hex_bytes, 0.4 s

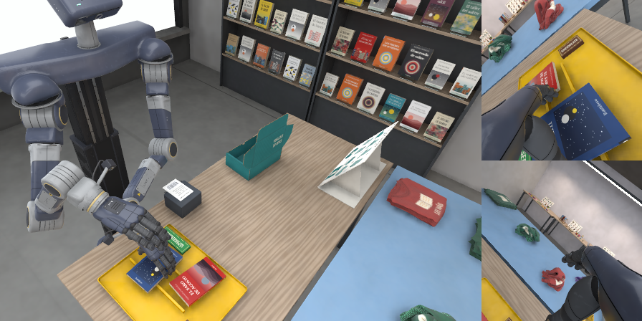R -184 680 464, 39 91 -14, 86 -42 -31, 96, tips 15 -12 123, 21 105 124, 4 106 125, -13 107 122, -27 101 104. L -237 1044 599, 0 100 0, -81 0 59, 96, tips 15 23 117, 21 -116 118, 4 -117 119, -12 -117 116, -27 -110 98. Base. Camera 1088, 5 66 75, 100 -7 0

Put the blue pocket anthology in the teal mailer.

8008008008008008000008008008008008008008008008008008008008008008007FF8069147FA7FC7FB000800800800800800800800800800800800800800800800800800800
